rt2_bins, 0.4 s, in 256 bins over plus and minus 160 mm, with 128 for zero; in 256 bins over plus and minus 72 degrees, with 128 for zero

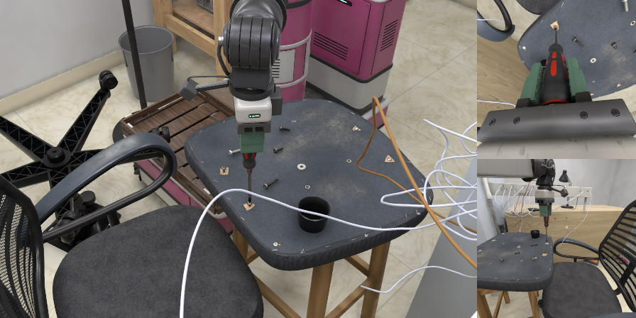R 571 557 834, 0 -1 -100, -60 -80 1, 30. Camera 1015 1031 1399, -48 -55 -69, -75 67 -1

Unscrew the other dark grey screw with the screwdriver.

0 129 128 128 128 128 215 255
